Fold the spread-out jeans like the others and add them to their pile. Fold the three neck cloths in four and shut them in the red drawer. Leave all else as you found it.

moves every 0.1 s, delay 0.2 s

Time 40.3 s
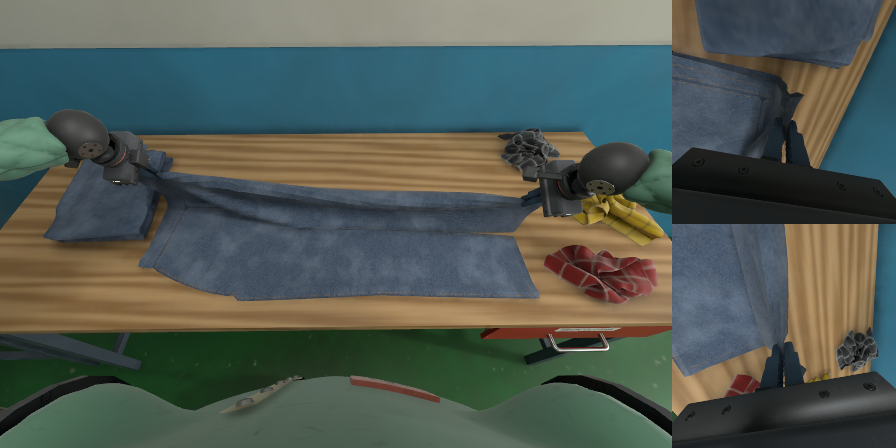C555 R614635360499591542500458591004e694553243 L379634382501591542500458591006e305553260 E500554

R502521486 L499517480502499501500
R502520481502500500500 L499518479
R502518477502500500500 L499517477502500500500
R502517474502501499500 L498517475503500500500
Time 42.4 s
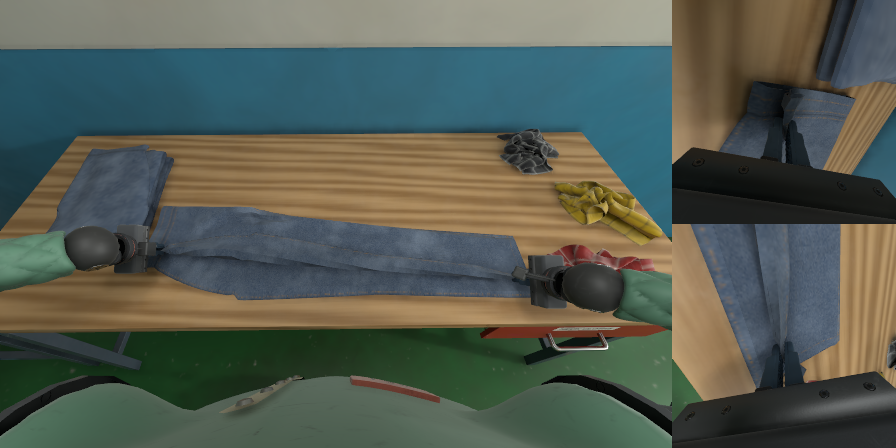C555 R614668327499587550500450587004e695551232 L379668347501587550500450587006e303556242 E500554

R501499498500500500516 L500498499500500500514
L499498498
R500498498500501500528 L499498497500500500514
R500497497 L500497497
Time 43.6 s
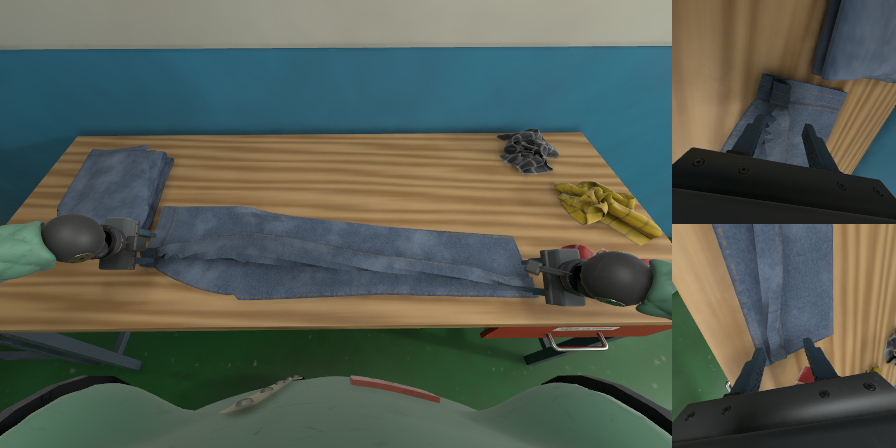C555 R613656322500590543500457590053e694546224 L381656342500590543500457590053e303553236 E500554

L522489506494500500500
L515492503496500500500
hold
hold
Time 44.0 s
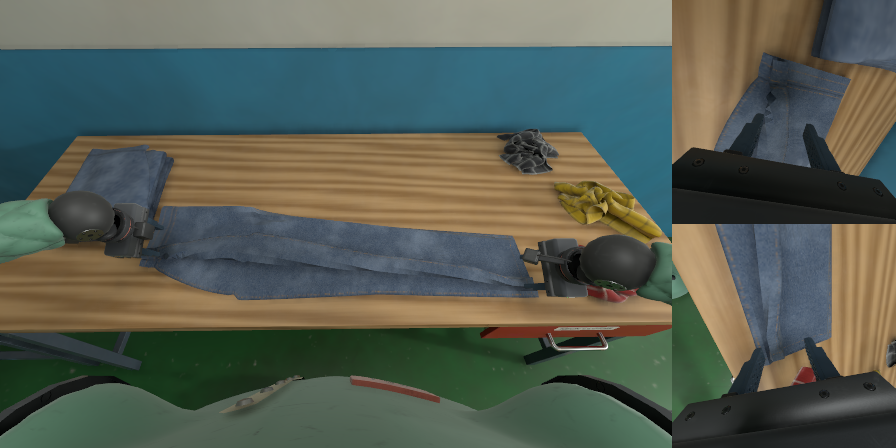C555 R611652322500593538500462593056e694547225 L389650343500594534500466594056e303554242 E500554

hold
hold
hold
R500500501 L500501501
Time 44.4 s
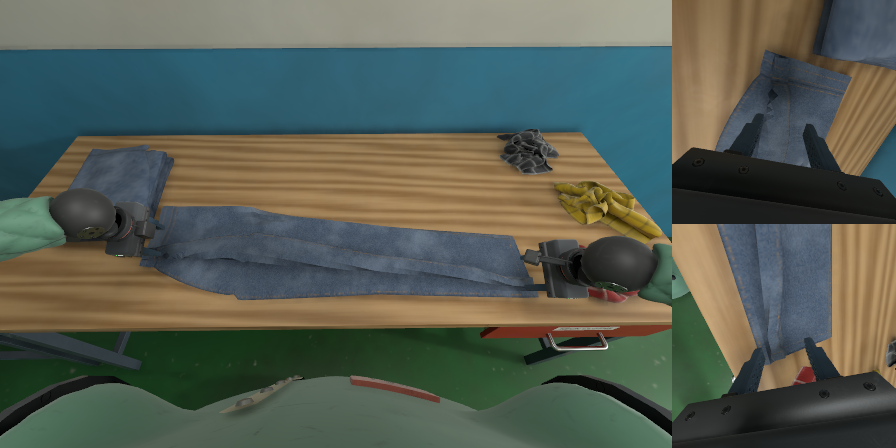C555 R611652322500592538500462592056e694546225 L389650343500594534500466594056e303554243 E500554

L500501501
hold
R500499499
hold
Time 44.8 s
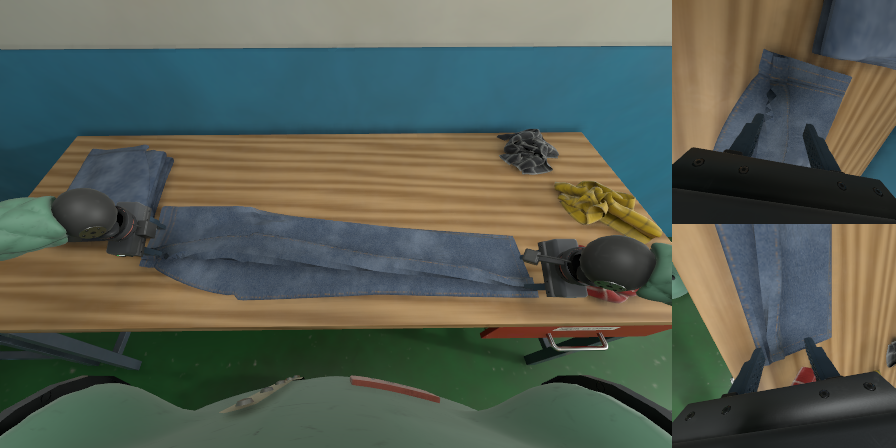C555 R611653322500593538500462593056e694547225 L389651343500594533500467594056e303555244 E500554

hold
R500499500 L500499500
R500499501 L500499501 B499500500
R500499503 L500499503 B497500500
R500499504 L500498504 B494500500
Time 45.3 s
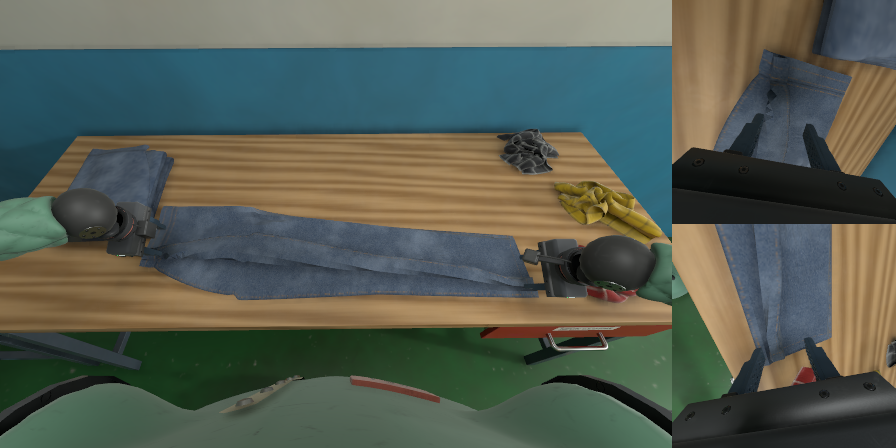C555 R611653323500593538500462593056e694547226 L389651343500594533500467594056e303555244 E500554

R500499506 L500498506 B492500500
R500499507 L500498507 B491500500
R500499509 L500499510 B490500500
R500499512 L500499512 B488500500
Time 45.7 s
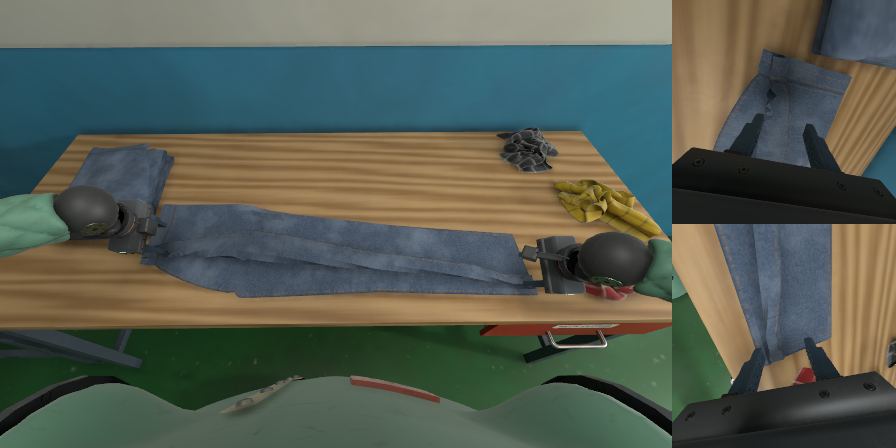C555 R611653325500593538500462593056e695547227 L389650345500594533500467594056e303555245 E500554

R500499513 L500499513 B487500500
R499498513 L500499513e502501517 B486500501
R500498514 L500499514e502499518 B485500501
R500499515 L500498515 B485500500
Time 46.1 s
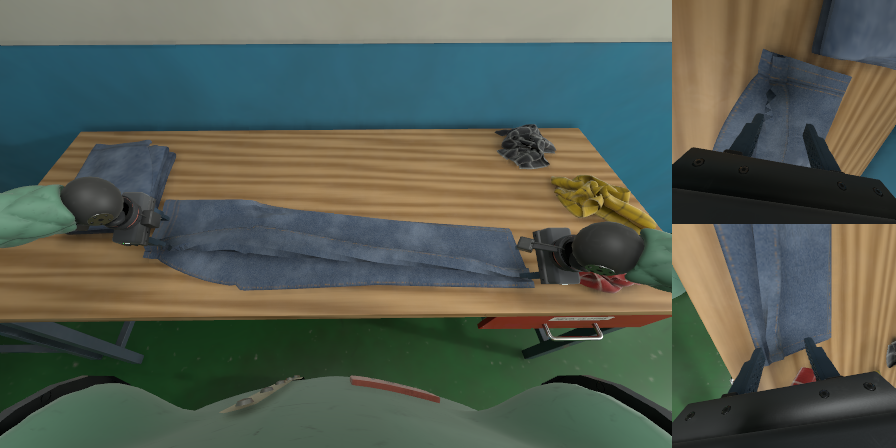C555 R611653330500593538500462593056e695549231 L389650351500594533500467594056e304556250 E500554

R500499515 L499498515 B484500500
R500499516 L500498515 B484500500
R500498515 L500499515 B484500500
R500498515 L500499515 B484500500
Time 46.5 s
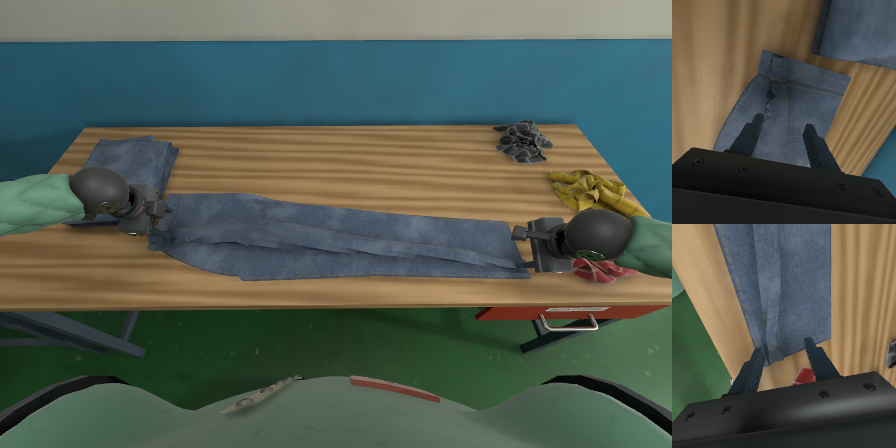C555 R611653337500593538500462593056e695552236 L389651357500594533500467594056e304556256 E500554

R500499514 L500498515 B485500501
R500499513 L500498513 B486500501
R499499513 L500499513 B486500500
R500499511 L500499511 B488500500
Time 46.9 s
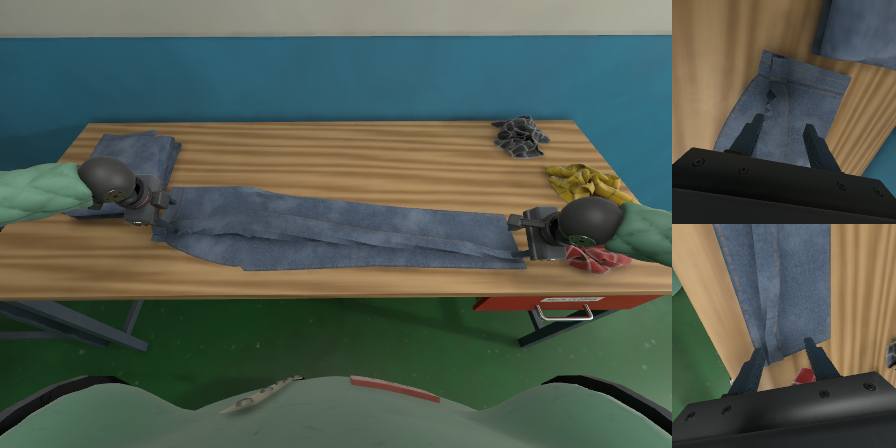C555 R611653344500593538500462593056e694554241 L389650364500594533500467594056e305557261 E500554

R500499510 L500499510 B489500500
R500499509 L500499509 B490500500
R500499507 L500498507 B492500500
R500498505 L500498505 B494500500
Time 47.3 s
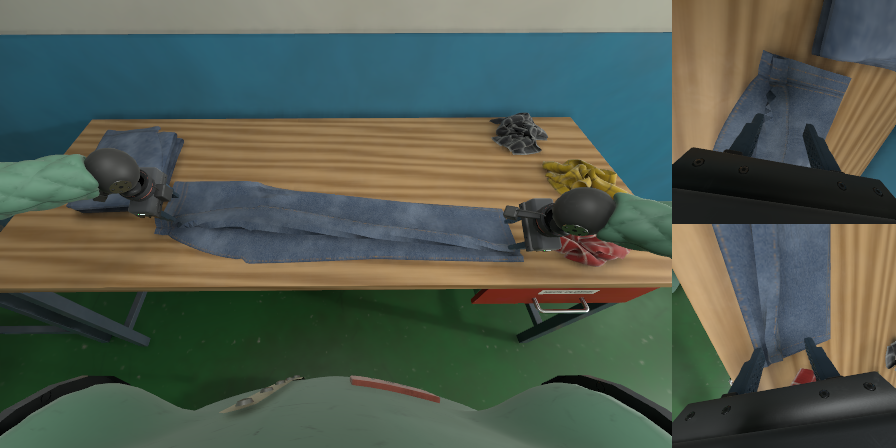C555 R611653349500593538500462593056e694556245 L389651370500594533500467594056e306557265 E500554

R500498503 L500499503 B495500500
R500499501 L500499502
hold
hold
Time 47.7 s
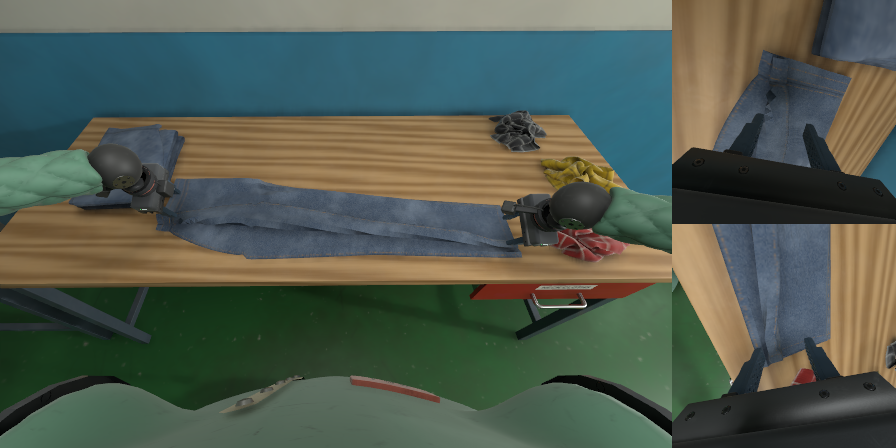C555 R611653352500593538500462593056e694557247 L389651372500594533500467594056e307558267 E500554

hold
hold
hold
R497498500499503501503 L504498500499503501503
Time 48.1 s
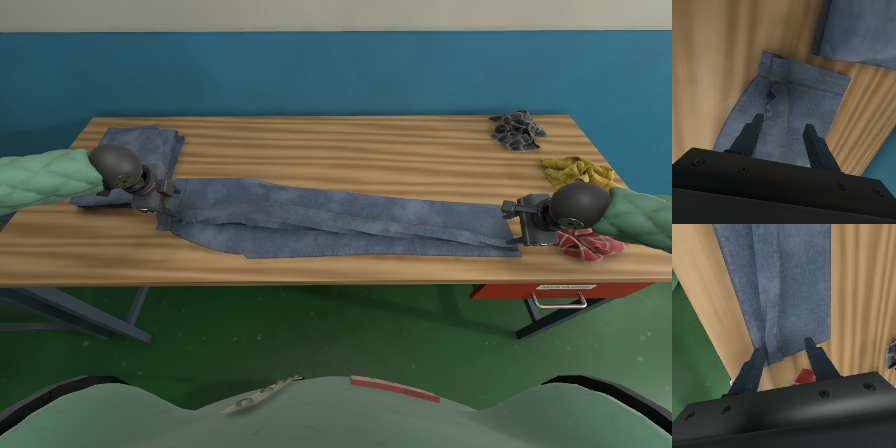C555 R611653352500593538500462593056e694557247 L389651373500594533500467594056e307558267 E500554

R493498503497507501508 L508499503497507501508
R490499506495511502500 L512500506496511501500
R487499508493513503505 L516500507495513502505
R486499508493514503500 L518499508494515503500
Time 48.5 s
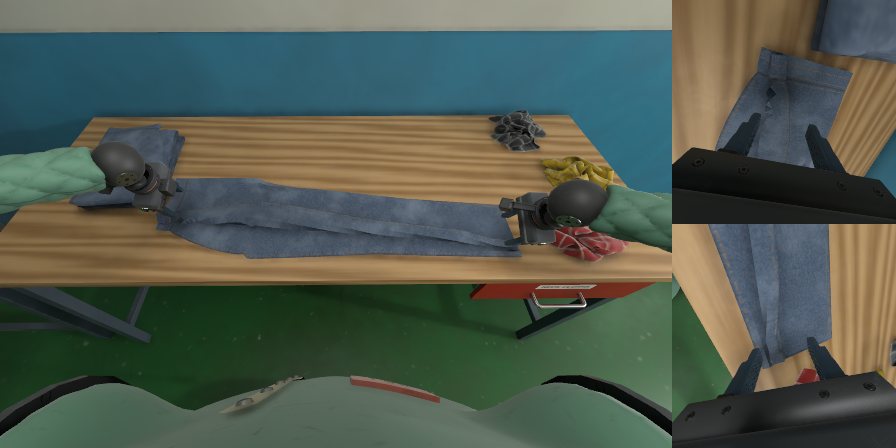C555 R609652353501593536505464593064e693558250 L391650373501595531505469595064e308558270 E500554

R485498507493515502505 L518499507493515503505
R485498506493515502500 L517499506494515503500
R485498506493515503505 L517499506494515502505
R485499506493515503500 L517499506494515502500e513498531
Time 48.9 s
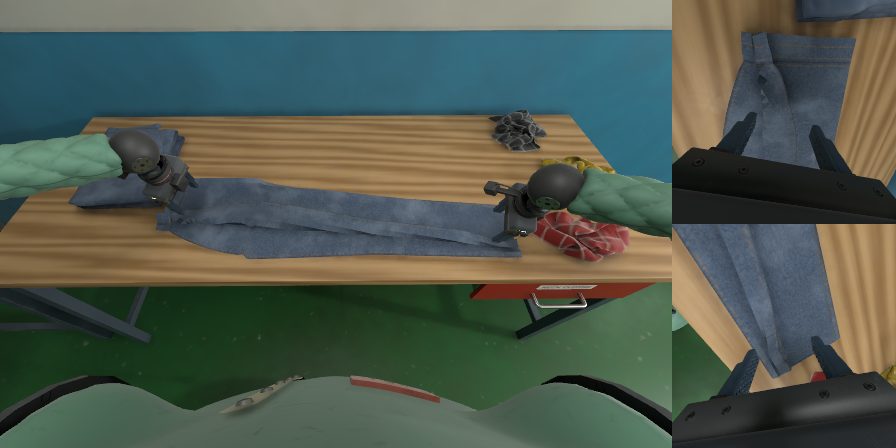C555 R603653356503597526526474593074e691563261 L398651377503597522526478594074e311559279 E500554

R484499507493515503504 L517499507494515503504
R483499507493515503500 L518498507494515503500
R483499507493515503505 L517499507494515502506
R483498507493515503500 L517499507494515502500
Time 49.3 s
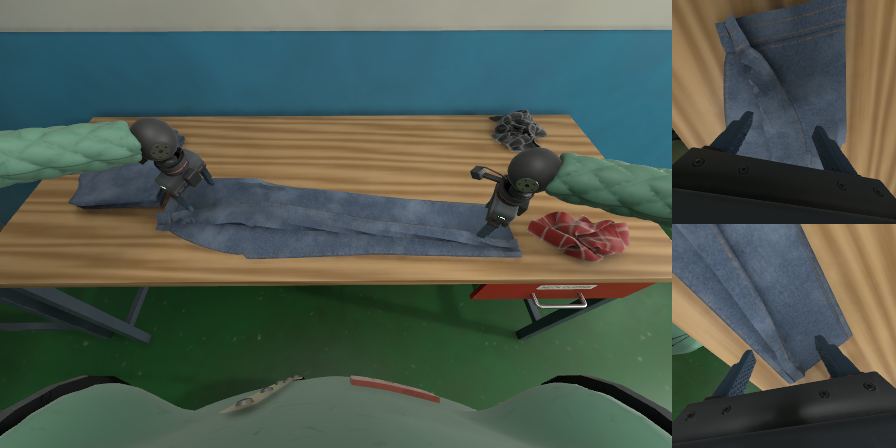C555 R597653359504599514548486587083e688567272 L406651380503599513548487587083e316558291 E500554

R483498507493515503504e488507528 L516499506494515503503
R483499507495515502500 L517500507496515502500
R484499507497515501504 L517501507497515501504
R483501507499516501500 L517502507499516501500
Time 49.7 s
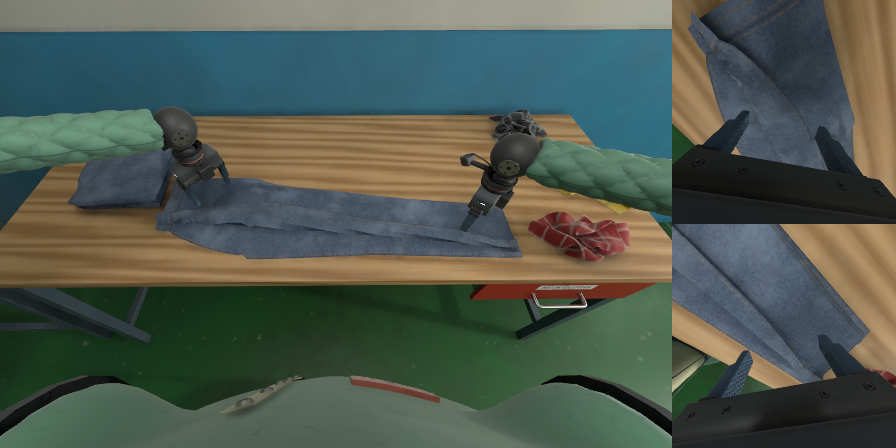C555 R589653362501600503567497574092e684571282 L413651383501600503567497574092e321558301 E500554

R483503509500517500503 L518503508500517500503
R483505509500517500500 L517505508500516500500e517503523
R482506509500516500503 L517507508500516500503e517502523
R483507508500516500500 L517508508500517500500
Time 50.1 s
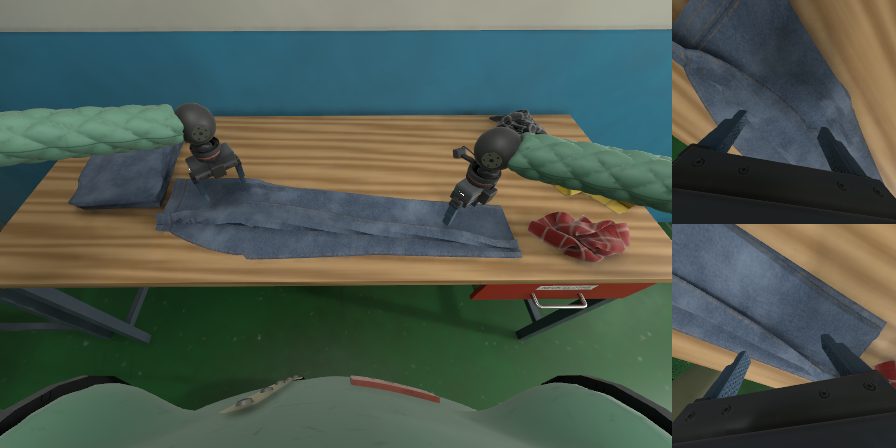C555 R582654366500600500583500556099e679574290 L421653387500600500583500556099e327559310 E500554

R482509508500517500503 L517510508500517500503
R482509508501516500500 L517511508500516500500
R482511508501516500504e485512520 L517512508500516500504
R482511509500516500500 L517512508501516500500
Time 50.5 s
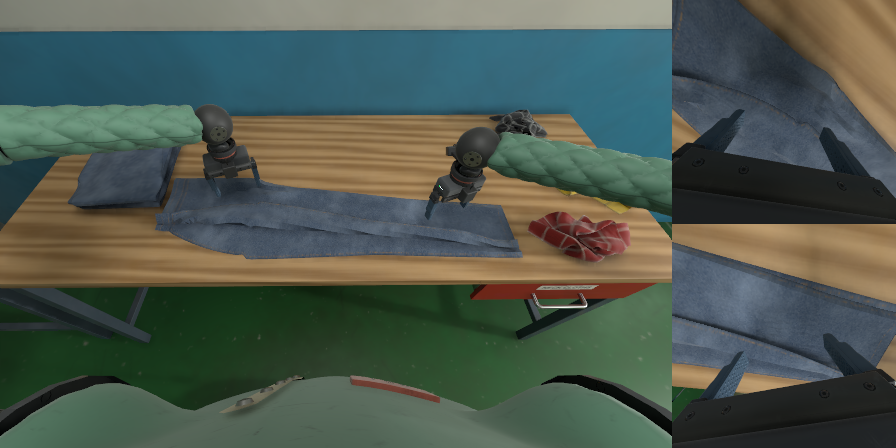C555 R574657370500600499594500533105e674579297 L428657390500600500594500533105e333560318 E500554

R482511509500516500500 L518512508501516499500
R485509506501513500500 L513510506500513500500
R489506504501510500500 L510507504500510500500e514503514
R495502501 L505502501
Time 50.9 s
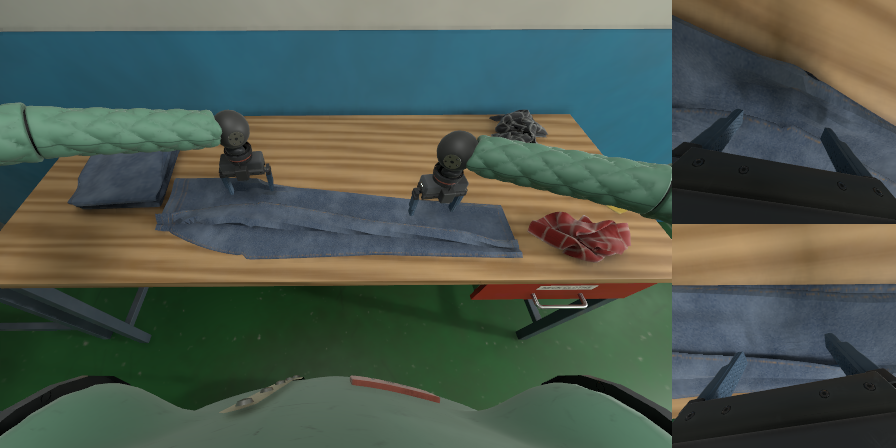C555 R566663374500600499600500509109e669584304 L436663394500600500600500509109e340563324 E500554

hold
R500499499500500500500
hold
hold
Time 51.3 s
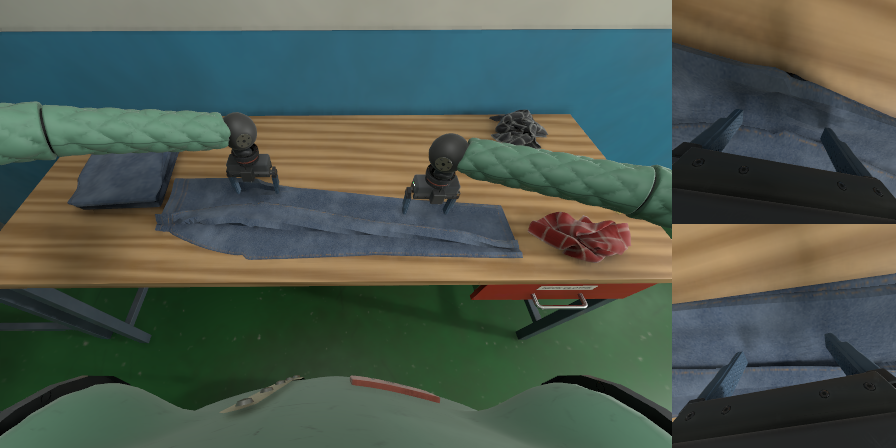C555 R564665375500600500600500500109e667586306 L439665395500600500600500500109e342563327 E500554

hold
R499498498
L500498498
hold
R500498499
